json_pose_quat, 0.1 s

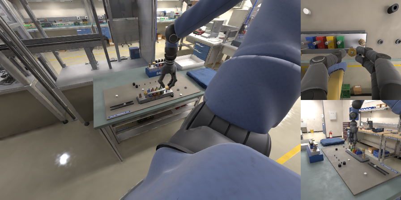R 449 -639 109, 0 0 -100, -51 -86 0, 27, tips 0 -25 177, 15 24 178, -15 24 178. Base. Head -48 44. Camera 107 -70 585, 48 -53 -70, -74 -67 0
{"arm": {"position": [0.449, -0.639, 0.109], "rotation": [0.002, 0.964, -0.265, -0.001], "gripper": 0.027, "thumb": [0.000, -0.025, 0.177], "index": [0.015, 0.024, 0.178], "middle": [-0.015, 0.024, 0.178]}, "base": [0.000, 0.000, 0.000], "head": [-0.839, 0.767]}

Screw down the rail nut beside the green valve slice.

{"arm": {"position": [0.448, -0.638, 0.108], "rotation": [0.001, 0.996, -0.093, -0.001], "gripper": 0.028, "thumb": [0.000, -0.025, 0.176]}, "head": [-0.838, 0.766]}
